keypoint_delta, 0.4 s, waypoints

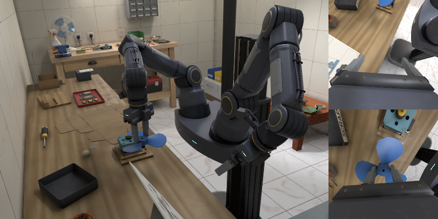R -111 480 915, 0 100 1, 64 0 77, 41. L 174 463 694, -45 76 46, 71 0 70, 110. Base. Camera 640, -2 38 92, 100 5 0

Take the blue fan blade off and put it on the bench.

R531552438504499504495499495 L500500500 B500500499
